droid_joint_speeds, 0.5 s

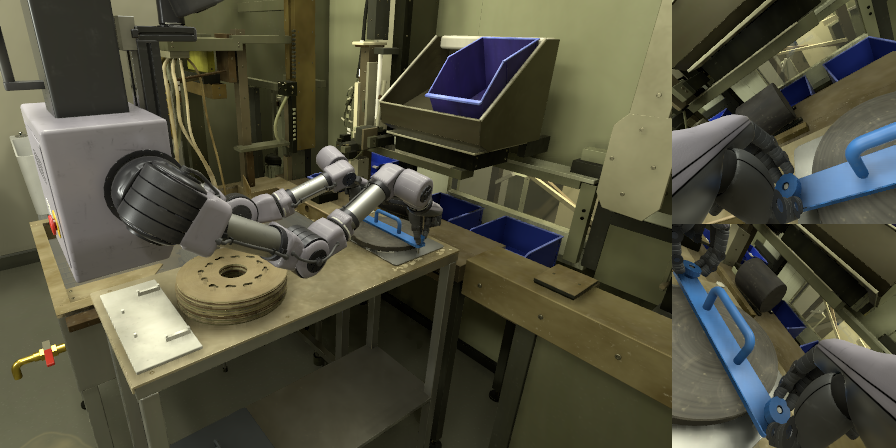R joints 51 -10 64 5 -73 -21, 736 -132 59, 13 0 -99, 89 44 12, 22, tips 14 27 124, 22 65 126, 5 62 125, -12 41 57, -27 38 53. L joints 49 -19 58 -30 -67 27, 737 124 59, 13 0 -99, -96 -26 -13, 23, tips 15 -28 125, 22 -66 125, 5 -66 126, -12 -41 57, -27 -38 52. Torso joints 419. Base. Camera -131 -846 578, 57 72 -41, 79 -61 2

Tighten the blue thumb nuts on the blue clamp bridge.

[0.09, -0.30, -0.55, -1.56, 0.00, 2.45, 0.93, 0.000, 0.000, 0.000, 0.000, 0.000, 0.000, 0.000, 0.000, 0.000, 0.000, 0.000, 0.000, 0.000, 0.002, -0.003, 0.26, 0.38, -0.12, 1.65, -0.35, -2.26, 0.92, 0.001, -0.007, -0.002, 0.002, 0.002, 0.000, 0.000, 0.004, 0.000, 0.000, -0.002, -0.002, -0.001, -0.002, -0.003, 0.000, 0.000, 0.000, 0.000]
